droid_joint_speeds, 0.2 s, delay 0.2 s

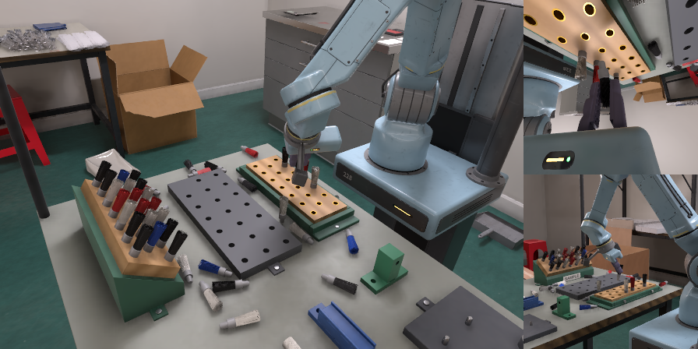R joints -37 28 -33 122 -24 60 110, 420 3 910, -24 -39 -89, 90 -44 -5, 13. Torso joints 466. Base. Camera 879 525 1307, -49 -69 -53, -83 56 3

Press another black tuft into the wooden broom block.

[-0.31, 0.29, -0.01, 0.04, -0.03, 0.15, 0.45, 1.00, 0.000, 0.000, 0.000, 0.00]
